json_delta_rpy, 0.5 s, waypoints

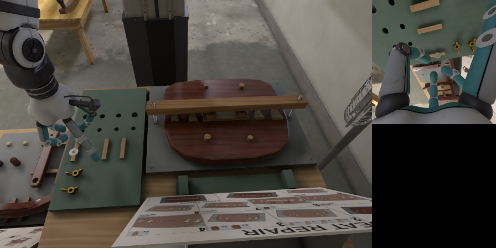R 592 -196 951, 0 1 -100, 41 -91 -1, 32, tips 0 -24 133, 113 -36 129, 14 19 132, -14 19 132, -111 -36 131. Base. Camera 958 70 1435, -61 4 -79, 6 100 1

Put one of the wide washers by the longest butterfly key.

{"arm": {"position": {"x": 5.0, "y": -27.9, "z": -54.0}, "rotation": {"roll": -0.5, "pitch": -0.1, "yaw": -3.4}, "thumb": {"thumb_x": 0.0, "thumb_y": -0.3, "thumb_z": 0.0}, "index": {"index_x": -0.5, "index_y": -0.1, "index_z": 0.6}, "middle": {"middle_x": -0.1, "middle_y": 0.6, "middle_z": 0.2}, "ring": {"ring_x": -0.4, "ring_y": 0.2, "ring_z": 0.1}, "little": {"little_x": -2.5, "little_y": -1.1, "little_z": -2.6}}}
